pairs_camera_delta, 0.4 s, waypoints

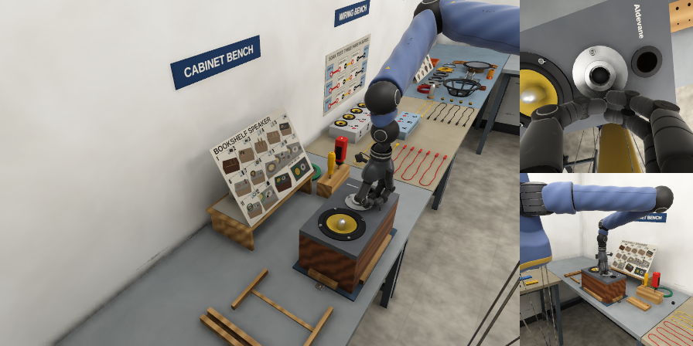R 365 100 1062, 5 83 56, 85 -33 42, 0, tips 0 -11 158, 15 9 159, -15 7 158. Base. Camera 890, -6 -83 -56

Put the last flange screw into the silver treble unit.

position x=+0 y=+6 z=+4 rotation rx=-0.1 ry=+0.4 rz=+0.0 thumb thumb_x=+0 thumb_y=+2 thumb_z=-2 index index_x=+0 index_y=-2 index_z=-2 middle middle_x=+0 middle_y=+0 middle_z=+0 | base forward=+0 left=+0 turn_left=+0.0
